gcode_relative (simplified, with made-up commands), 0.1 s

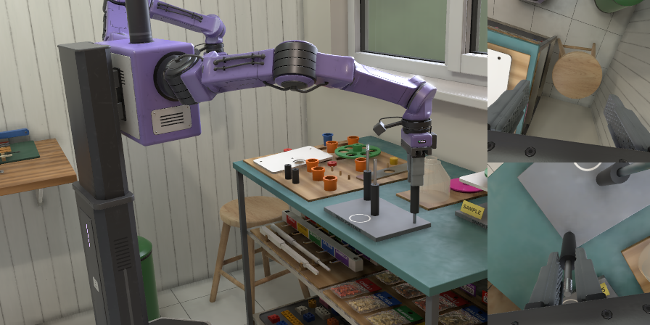R 514 -552 133, -1 -2 -100, 50 87 -2, 19. L 454 354 266, 0 0 -100, 0 100 0, 94. Base. Camera -528 -1541 634, 47 83 -30, 86 -51 -7

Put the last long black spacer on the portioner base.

T1 G91 G1 X0.0 Y0.1 Z-5.2 A-0.2 B0.0 C0.0 S0.0
